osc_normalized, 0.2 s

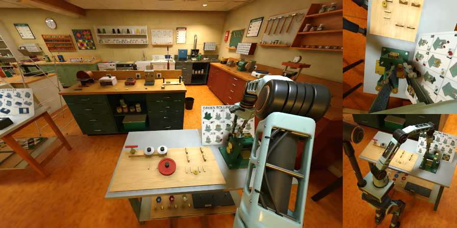R 578 -203 209, 0 0 -100, 82 57 0, 24. Base. Camera 9 143 678, 84 8 -54, 9 -100 0

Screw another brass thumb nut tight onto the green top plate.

[0.001, 0.000, -0.034, 0.000, 0.000, 0.000, 0.78, 0.000, 0.000, 0.000]
